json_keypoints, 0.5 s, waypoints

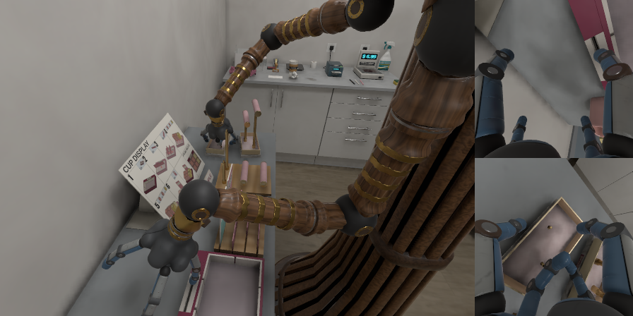R 582 -461 42, 0 -50 -87, -100 1 -1, 111, tips 0 -83 179, 72 0 179, 0 47 179, 22 0 138. L 604 338 118, 46 8 -88, -86 -22 -47, 195, tips 0 110 179, 110 0 179, 0 -110 179, -110 0 179. Base. Camera 352 667 719, 11 -82 -56, -99 -14 2
{"right": {"points": [581.8, -401.4, 145.8, 647.5, -461.7, 42.1, 516.3, -460.2, 41.1], "thumb": [0.0, -83.3, 178.6], "index": [72.2, 0.0, 178.8], "middle": [-0.1, 47.5, 178.9], "ring": [22.4, 0.0, 137.9]}, "left": {"points": [548.4, 327.8, 223.7, 511.9, 314.4, 67.2, 696.1, 361.3, 168.4], "thumb": [0.0, 109.8, 178.8], "index": [109.8, 0.0, 178.8], "middle": [0.0, -109.8, 178.8], "ring": [-109.8, 0.0, 178.8]}, "base": [0.0, 0.0, 0.000]}

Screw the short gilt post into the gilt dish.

{"right": {"points": [583.5, -389.3, 188.3, 647.7, -450.8, 84.3, 516.4, -447.4, 84.2], "thumb": [0.0, -82.5, 179.3], "index": [72.7, 0.0, 178.6], "middle": [-0.1, 47.6, 178.9], "ring": [22.0, 0.0, 138.2]}, "left": {"points": [548.2, 327.9, 223.0, 511.7, 314.6, 66.6, 695.9, 361.5, 167.8], "middle": [0.0, -109.9, 178.8], "ring": [-109.9, 0.0, 178.8]}, "base": [-0.1, -0.1, 0.000]}
